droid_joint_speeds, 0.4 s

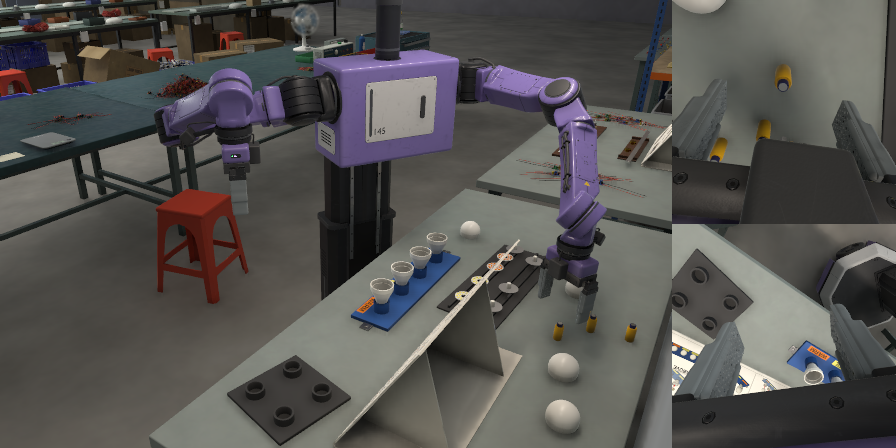R joints 119 111 83 126 -28 -146 -1, 310 -469 328, 0 0 -100, -97 24 0, 75. L joints 94 14 52 60 -46 -72 -30, 607 132 93, -1 0 -100, -100 -3 1, 94. Torso joints 835. Base. Camera 1333 -717 770, -82 37 -43, 41 91 -1

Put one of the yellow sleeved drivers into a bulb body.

[0.00, 0.00, 0.00, 0.00, 0.00, 0.00, 0.00, 0.21, -0.01, 0.01, 0.01, 0.00, -0.01, 0.02, -0.03, 0.00, 0.000, 0.000, 0.000, 0.000]
